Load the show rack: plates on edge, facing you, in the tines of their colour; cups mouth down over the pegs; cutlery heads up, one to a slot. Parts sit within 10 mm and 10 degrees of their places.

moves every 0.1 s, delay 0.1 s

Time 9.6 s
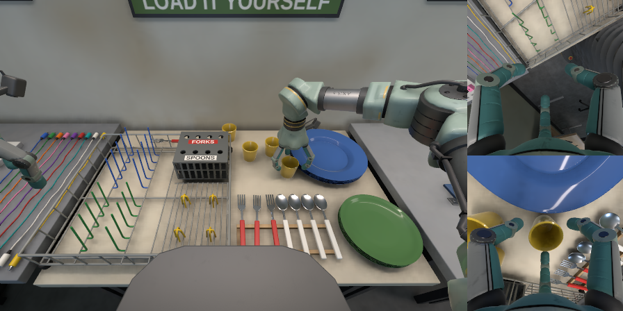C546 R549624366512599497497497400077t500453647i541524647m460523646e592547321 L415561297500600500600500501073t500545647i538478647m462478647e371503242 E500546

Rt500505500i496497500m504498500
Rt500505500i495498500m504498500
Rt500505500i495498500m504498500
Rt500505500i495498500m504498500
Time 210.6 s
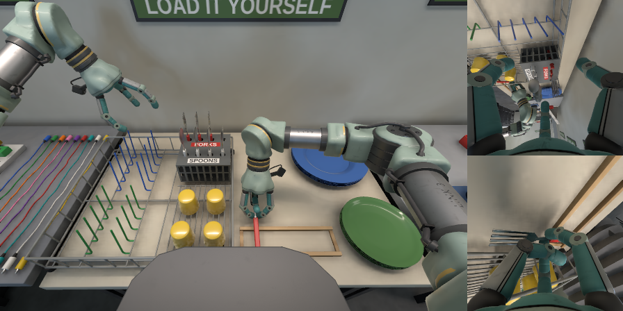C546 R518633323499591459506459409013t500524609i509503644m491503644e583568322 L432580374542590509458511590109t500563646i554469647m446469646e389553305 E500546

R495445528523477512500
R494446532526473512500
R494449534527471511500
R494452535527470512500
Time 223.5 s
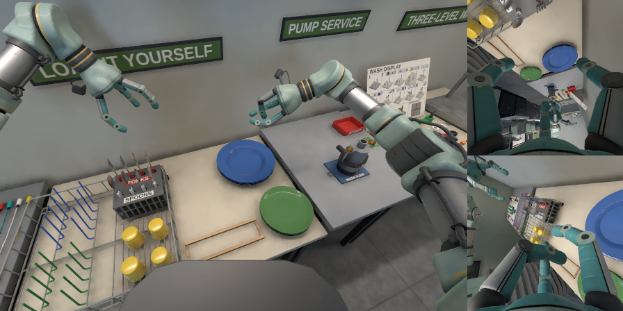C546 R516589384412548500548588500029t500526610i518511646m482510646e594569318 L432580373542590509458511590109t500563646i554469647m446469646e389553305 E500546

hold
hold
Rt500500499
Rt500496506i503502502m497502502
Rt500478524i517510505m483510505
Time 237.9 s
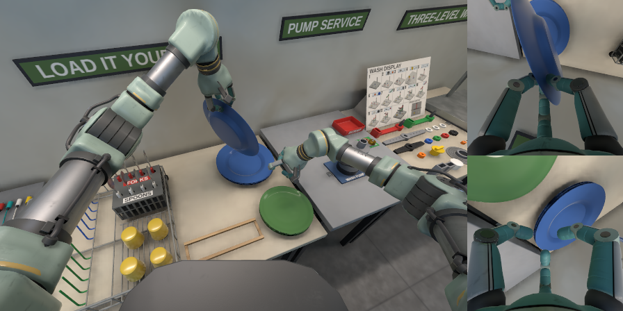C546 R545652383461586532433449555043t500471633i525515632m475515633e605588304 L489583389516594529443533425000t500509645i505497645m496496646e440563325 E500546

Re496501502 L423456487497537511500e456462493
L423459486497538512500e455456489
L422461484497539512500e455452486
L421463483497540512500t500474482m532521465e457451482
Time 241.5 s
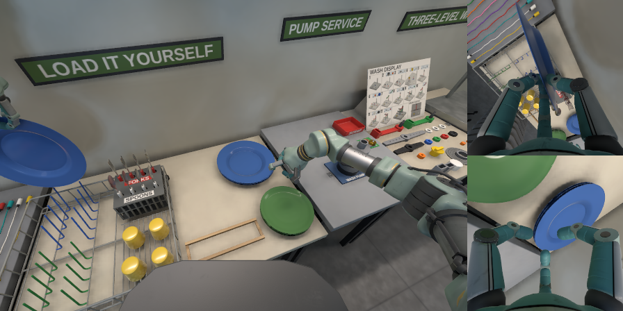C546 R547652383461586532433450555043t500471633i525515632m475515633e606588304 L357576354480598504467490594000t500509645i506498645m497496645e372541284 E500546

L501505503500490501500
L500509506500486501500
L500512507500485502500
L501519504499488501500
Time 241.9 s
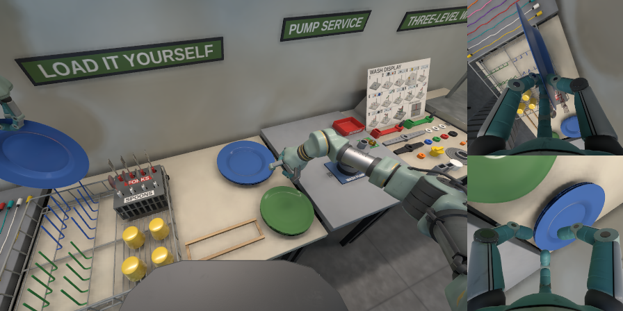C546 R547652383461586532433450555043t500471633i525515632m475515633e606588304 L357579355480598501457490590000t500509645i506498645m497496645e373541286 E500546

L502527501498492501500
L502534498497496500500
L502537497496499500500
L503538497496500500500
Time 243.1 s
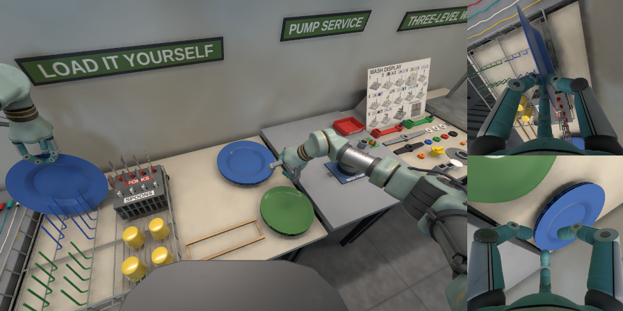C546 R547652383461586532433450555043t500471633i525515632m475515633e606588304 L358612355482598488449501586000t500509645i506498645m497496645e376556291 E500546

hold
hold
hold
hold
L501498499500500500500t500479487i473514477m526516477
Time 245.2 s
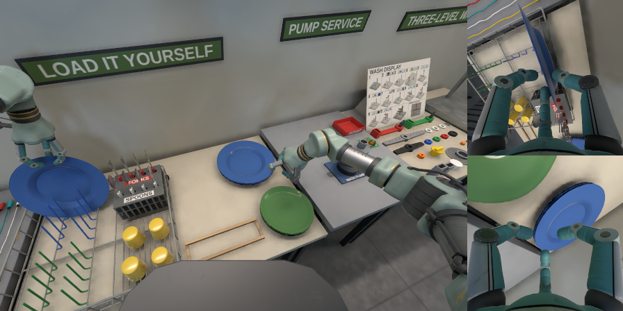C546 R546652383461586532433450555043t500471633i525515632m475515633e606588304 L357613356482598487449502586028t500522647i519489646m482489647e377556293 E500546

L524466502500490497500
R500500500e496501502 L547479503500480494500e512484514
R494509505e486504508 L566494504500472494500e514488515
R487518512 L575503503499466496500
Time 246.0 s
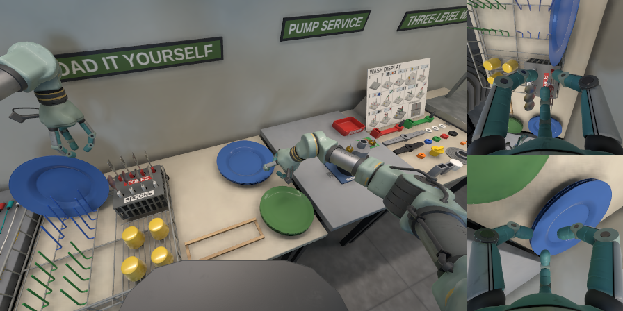C546 R542658387461586531433450555043t500471633i525515632m475515633e597591308 L384603359494598483419505558028t500522647i519489646m482489647e382548298 E500546

R496515502 L570513499504458506500
R497509500 L571514499506458506500
R497503502 L572516499509458505500
R494500504 L574518499512459503500
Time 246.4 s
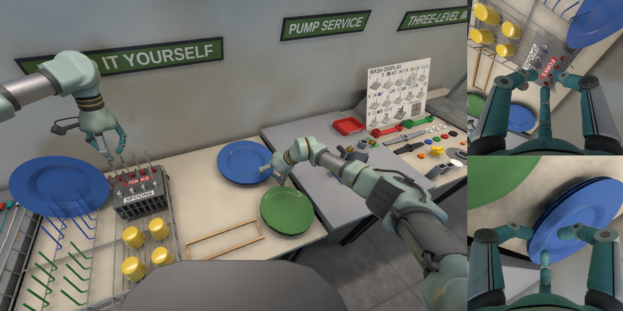C546 R539665390462587532433450555043t500471633i525515632m475515633e591594310 L406608359496599483401499516028t500522647i519489646m481489647e387546302 E500546

R493499505 L575520499515461499500
R494498504 L576523499518464495500
R496497502 L577526500521468489500
R497496501 L577528500523472483500
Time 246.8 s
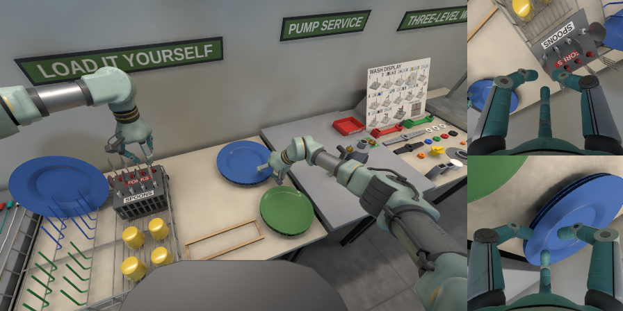C546 R537666391462587532433450555043t500471633i525515632m475515633e588595311 L430615360498600495404496471028t500522647i519489646m481489647e391546306 E500546

R497493500 L575531501524475477500
R496489501t500502500 L572533502524479473500
R495483501 L567536503522482471500
R494478502 L564537504521484469500
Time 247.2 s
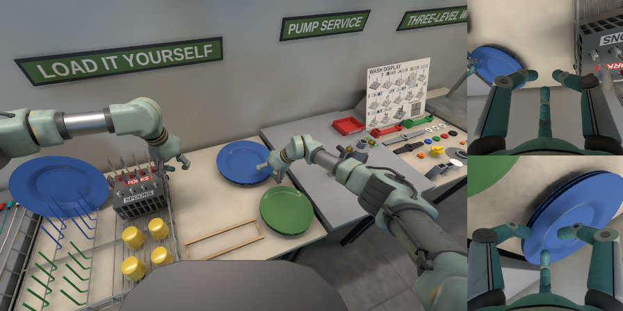C546 R536665392462587532433450555044t500468634i525515632m475515633e587594312 L457626362515596526422527443028t500522647i519489646m481489647e392556308 E500546

R494474503t500505498 L560540506518484469500
R494473503 L558544508516483470500
R495479502t500507497 L555551512513482471500
R496487501 L551556516511480474500
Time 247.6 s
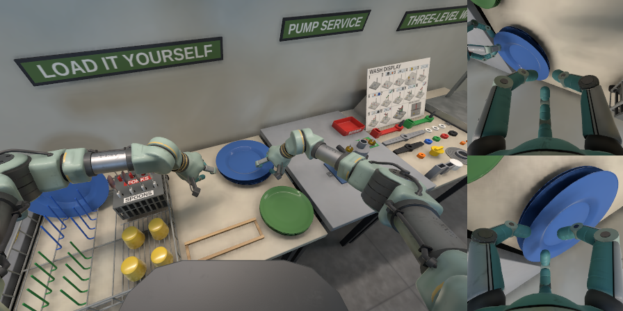C546 R535659393462587532433450556045t500468634i525515632m475515633e588591313 L479638366537579549448561440028t500522647i519489646m481489647e395578306 E500546

Rt500507497 L543557522508480478500e549581481
L535552526506481484500e553566484
L521537521503486490500
hold
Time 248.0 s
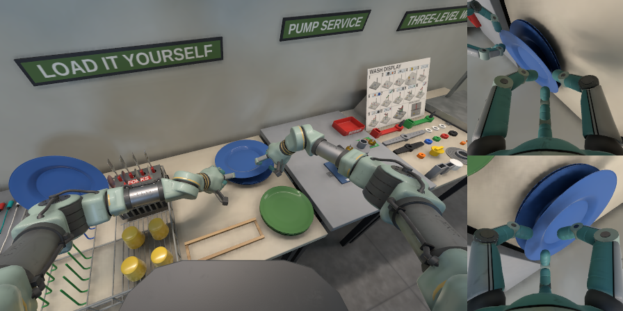C546 R534656394462587532433451556043t500471633i525515632m475515633e589589313 L495655373544563564479577440028t500522647i519489646m481489647e409604300 E500546

hold
L498502501
hold
hold
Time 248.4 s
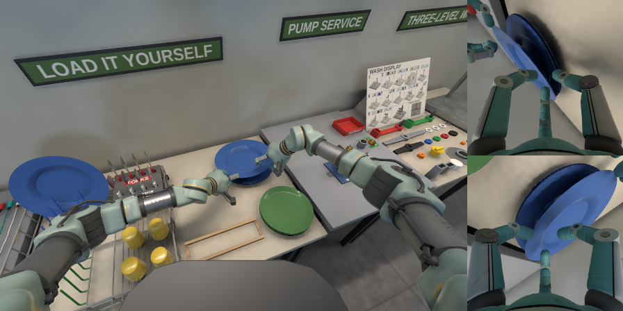C546 R534656394462587532433450555042t500471632i525515632m475515633e588589313 L497660376542560568486578439028t500522647i519489646m481489647e414609298 E500546

Rt500503498 L501500508500499501500
L503500517
L506501522
L507501520
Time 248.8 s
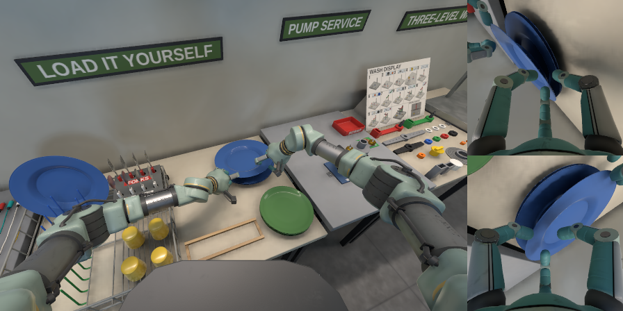C546 R534656394462587532433450555042t500472632i525515632m475515633e589589313 L498661378541560568487578439028t500522647i519489646m481489647e416609300 E500546

Rt500502499 L507501517
L505500513
L503499508
hold
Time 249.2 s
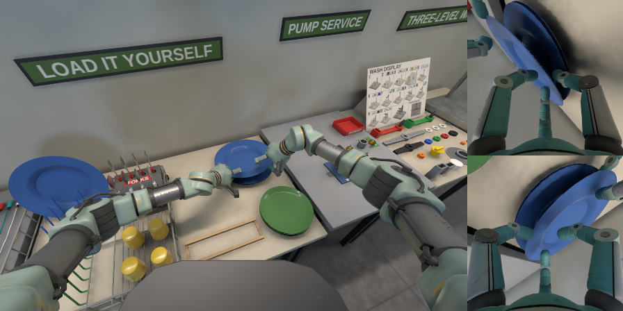C546 R534656394462587532433450555042t500471632i525515632m475515633e588589313 L500662384541561568486578439028t500522647i519489646m481489647e421608303 E500546

hold
Rt500502499 L500499499
hold
hold
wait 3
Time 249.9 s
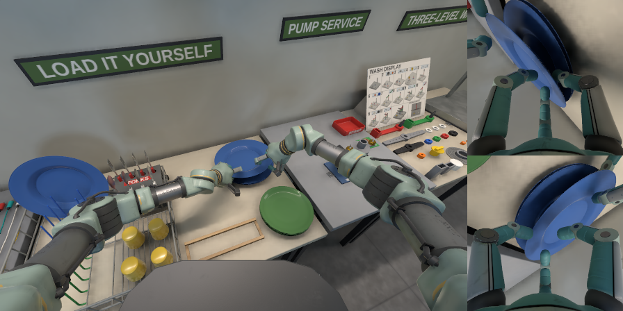C546 R534656394462587532433450555043t500471633i525515632m475515633e588589313 L500662386541561568486578439028t500522647i519489646m481489647e422607303 E500546

L498499499
L497499499
Rt500502498
hold
hold
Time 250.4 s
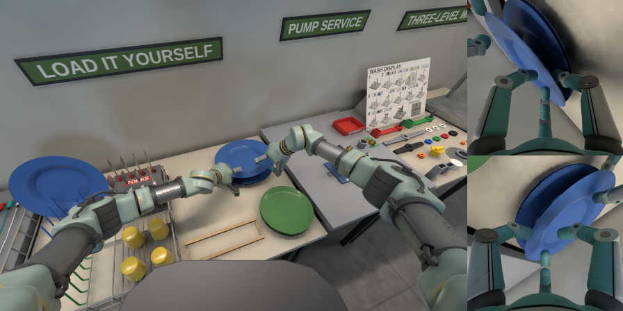C546 R534656394462587532433450555043t500471633i525515632m475515633e588589313 L500662386541561568486578439028t500522647i519489646m481489647e422607303 E500546

L499500499t500497500i499501500m502501500
L499501498t500495500i496502500m504502500
L499503497t500495500m504502500
L499502497t500495500i496502500m504503500
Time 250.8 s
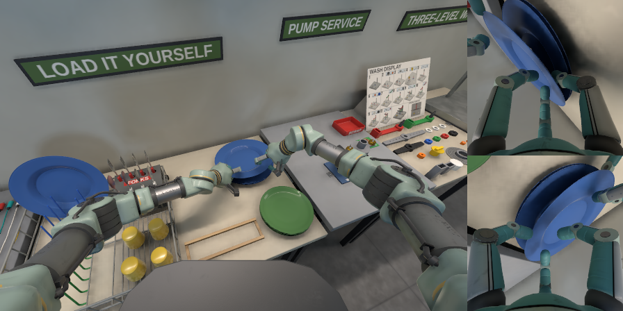C546 R534656394462587532433450555043t500470632i525515632m475515633e588589313 L500663386541561568486578439022t500519647i517490646m484490647e422608303 E500546

L499502497t500495500i496503500m504503500
L499501497t500495500i496503500m504503500
L499501497t500495500i496503500m505502500
Lt500495500i496502500m505503500
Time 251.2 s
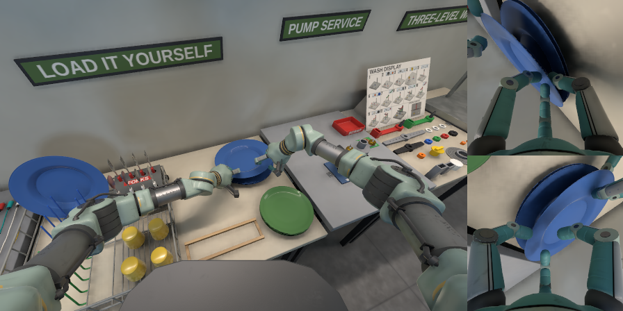C546 R534656394462587532433450555043t500470633i525515632m475515633e589589313 L500663385541560568486578439012t500513647i513493647m488493647e422608303 E500546

L499500497t500500499i495503500m505504500
R500497498 Li495504499m500502499
R503498495 Lt500500499i495504499
R508498492 Li495505499
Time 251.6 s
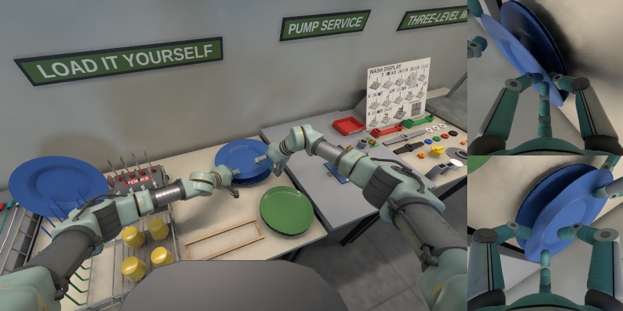C546 R534656393462587532433450555043t500470633i525515632m475515633e588590313 L499664385541560569486578439008t500513647i509493647m491493647e422609302 E500546

R515496486 L499498499t500494497i493506495m508505496
R522494479t500500501 L500494499t500481489i481512484m522513485
R529492474t500499501 L500490499t500471481i471516472m532519472
R532491471t500498501 L500486499500500501500t500469478i469517468m533520467
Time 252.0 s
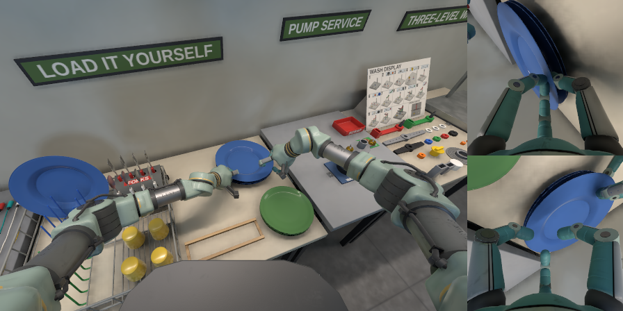C546 R539655389462587532433450555042t500472632i525515632m475515633e594589311 L499664385541560568486578439001t500513647i504498644m494496645e422609302 E500546

R525492477 L501478500498500503500i469517469m532519469
L502469501496500506500e500472521
L502459503494501508500t500470479
L502453503493501510500
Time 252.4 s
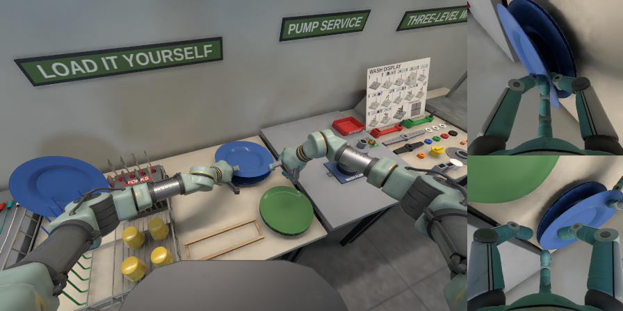C546 R546653383462587532433450555043t500471632i525515632m475515633e604588305 L500657385538563567484576438000t500512646i504498644m495497645e421605305 E500546

L502449503492501512500
L503447503492501512500
L504445503491502512500t500471480
L504444503491502512500e517447526
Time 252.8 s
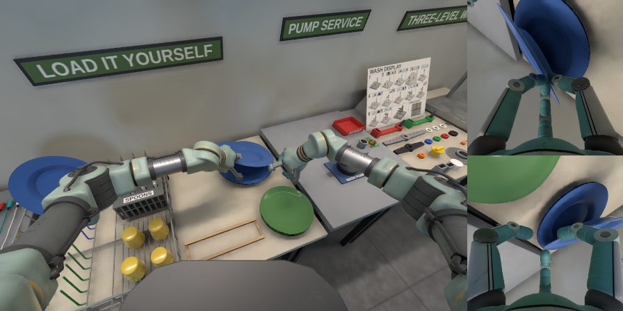C546 R547654383462587532433450555043t500471632i525515632m475515633e605588304 L500642387531572562474569432000t500511646i504498644m495497644e422592313 E500546

L503440504489501511500e518443524
L502437504487500509500e521441522
L501433504486500508500t500473481
L502430503486500507500
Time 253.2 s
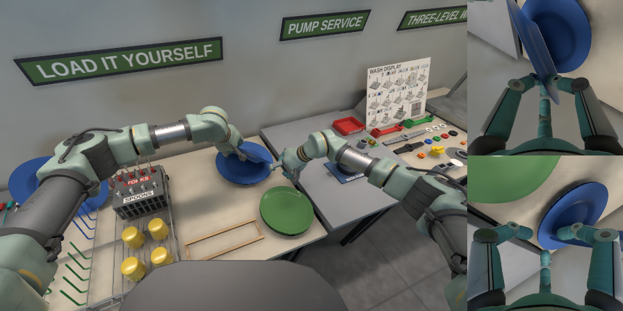C546 R547654383462587532433450555043t500471632i525515632m475515633e605588304 L501624388522583552466556424000t500510645i505499644m495497644e426574321 E500546

L502429502486500506500
R499498498 L501429501486501506500
L490428497489507506500t500475482m531520468
L476429492493514506500t500476484i471517472m529518472
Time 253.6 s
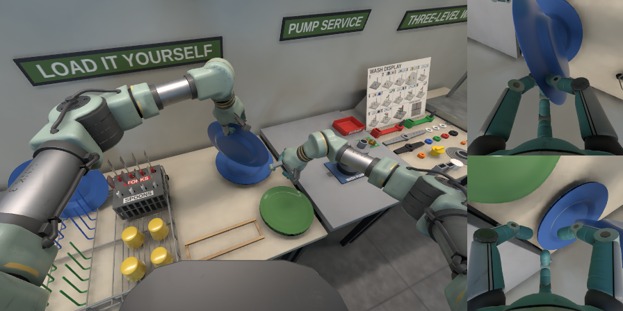C546 R547653383462587532433450555043t500471632i525515632m475515633e605588304 L501603389516591538462541417000t500509645i505497645m495496645e434556325 E500546

L457434485496522506500i470517471
L443440481497528507500t500475483m530518471
L434446477497532507500t500474482i469517469m531519469
L432450476496535507500i468518468
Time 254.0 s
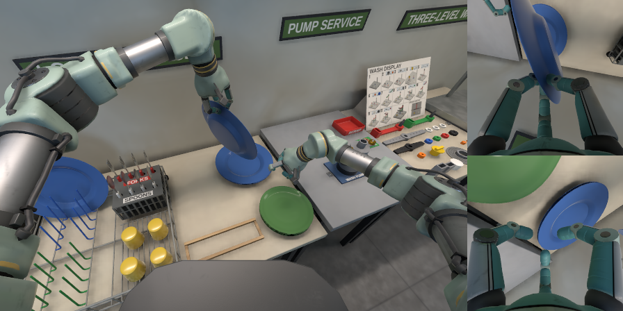C546 R546654383462587532433450555043t500471632i525515632m475515633e605588304 L488583385517594528440533427000t500509645i505498645m496496645e427543323 E500546

L431454475496537507500
L430457474495539507500
L429460474495541507500
L428462473495542508500
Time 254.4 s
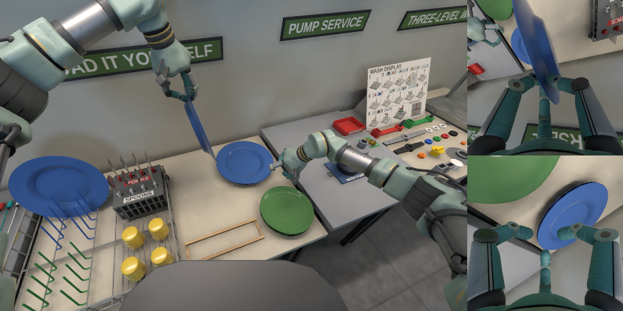C546 R547653383462587532433450555043t500471632i525515632m475515633e605588304 L470570378519597518416525451000t500509645i505498645m496496645e413536318 E500546

L426466473496542507500
L425469473497542507500
L423474472498541508500e471477475
L423477472498540508500e471474470
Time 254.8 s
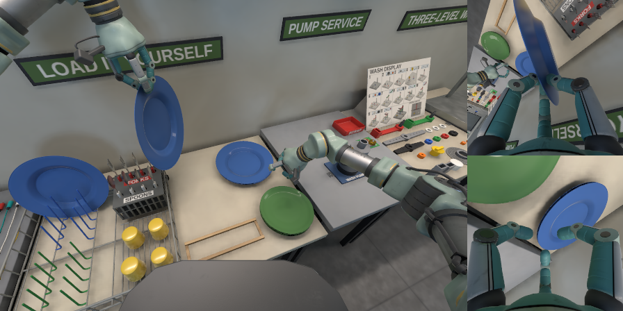C546 R547653383462587532433450555043t500471632i525515632m475515633e605588304 L443559368516599504401516499000t500509645i505498645m496496645e403530311 E500546

L422481472499537508500e470473466
L422486472500535508500e470476465
L422491472501533508500e470481464
L422496472502532508500e469491465
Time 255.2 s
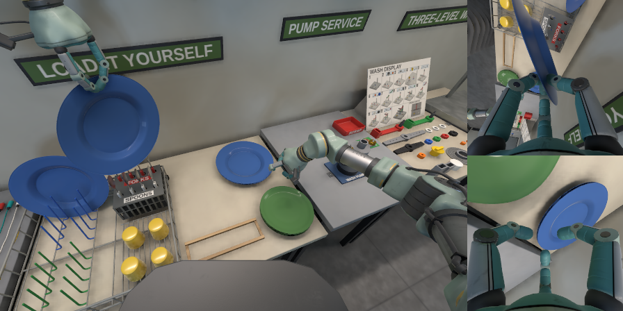C546 R547654383462587532433450555043t500471632i525515632m475515633e605588304 L418554360507600499408507539000t500509645i505498645m496496645e392522300 E500546

L422502473503531509500e468501465
L422508474503530509500e468510467
L423514476502529509500t500474481e469521469
L424520477502529509500e471527475
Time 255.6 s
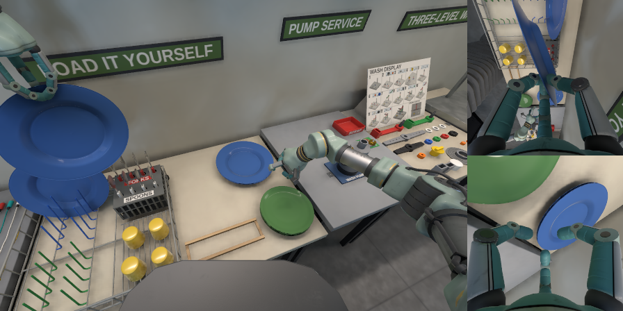C546 R547654383462587532433450555043t500471632i525515632m475515633e606588305 L392556352498600501427498568000t500509645i505498645m496496645e380521287 E500546

L427527479501528509500
L431533481501527509500
L442540485500524508500
L456542488500520507500
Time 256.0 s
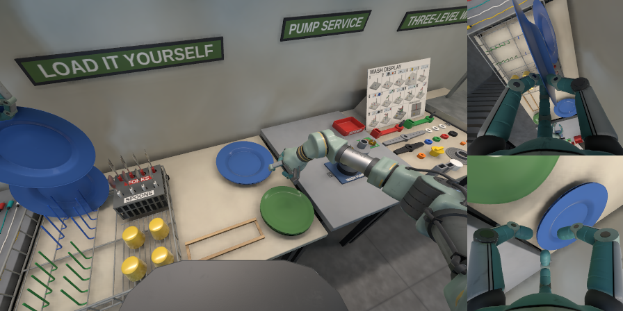C546 R547653383462587532433450555043t500471632i525515632m475515633e606588305 L368566346490599504451491587000t500509645i505498645m496496645e371531278 E500546

L474530492500514505500
L488515495
hold
hold
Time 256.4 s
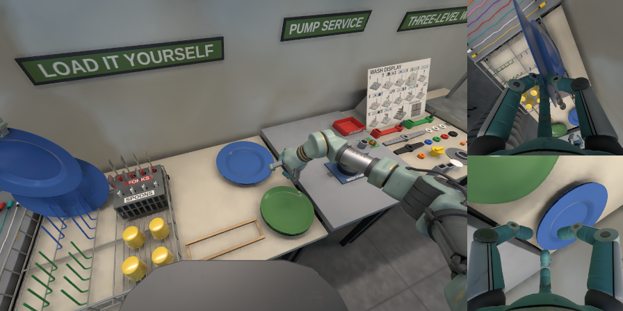C546 R547653383462587532433450555043t500471632i525515632m475515633e606588305 L359576344486599506465490593000t500509645i505498645m496496645e367541273 E500546

hold
hold
hold
hold
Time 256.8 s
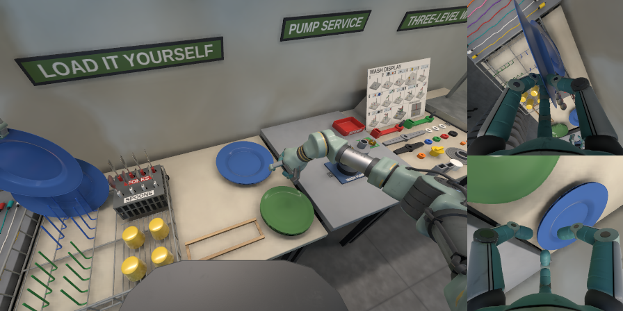C546 R547654383462587532433450555043t500471632i525515632m475515633e606588305 L359576344486599506466490593000t500509645i505498645m496496645e366541273 E500546

hold
L503495499
L505495499
hold
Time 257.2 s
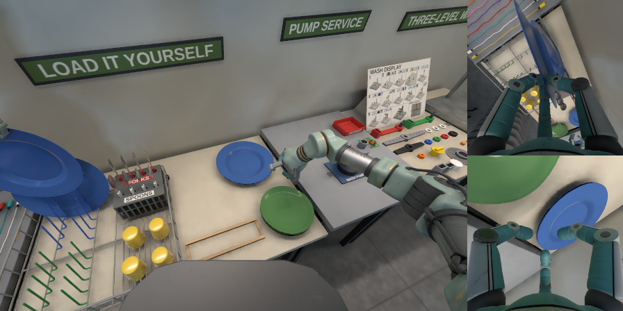C546 R547653383462587532433450555043t500471632i525515632m475515633e606588305 L359576344486599506466490593000t500509645i505498645m496496645e366541273 E500546

hold
hold
hold
L502500500501495501500
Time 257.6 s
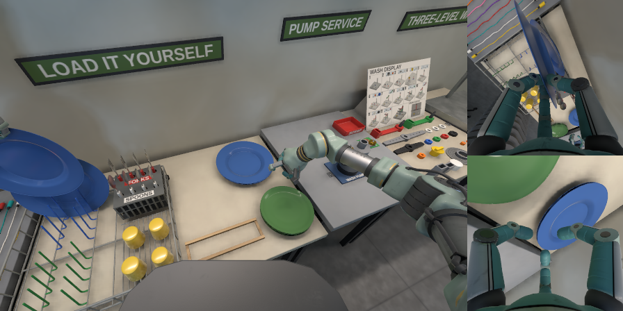C546 R547653383462587532433450555043t500471632i525515632m475515633e606588305 L359576344486599506466490593000t500509645i505498645m496496645e366541273 E500546

L503504503500490501500
L503509505500486502500
L503512506500485501500
L503520504498489501500
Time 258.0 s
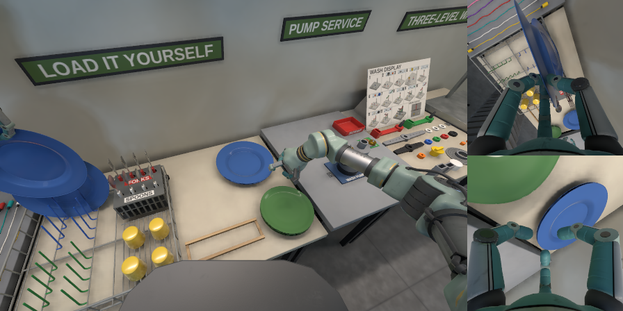C546 R547653383462587532433450555043t500471632i525515632m475515633e606588305 L360579345484599504456489589000t500509645i505498645m496496645e367541274 E500546

L502528502497493500500
L502534500496497500500
L502536499495499499500
L502537499495500499500
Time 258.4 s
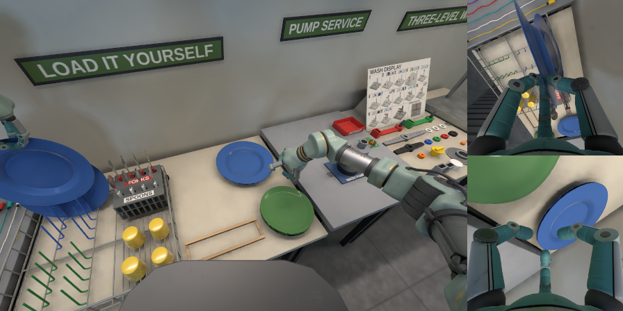C546 R547653383462587532433450555043t500471632i525515632m475515633e606588305 L360589346485599499449493586000t500509645i505498645m496496645e367544277 E500546

L502537499495500499500
L502537499495500499500
L502536499495500499500
L502531499
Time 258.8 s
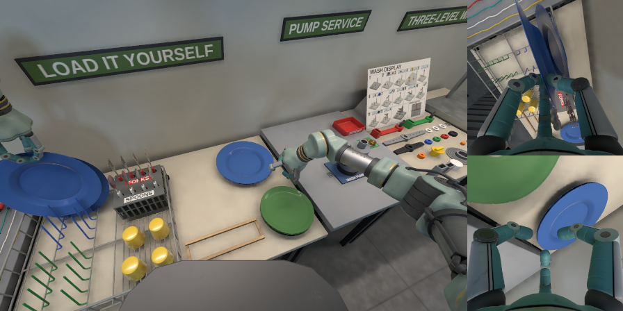C546 R547653383462587532433450555043t500471632i525515632m475515633e606588305 L360602346486599493449499586000t500509645i505498645m496496645e368549279 E500546

L501525499497500500500
L501519499498500500500
L501515500498500500500
L501509499
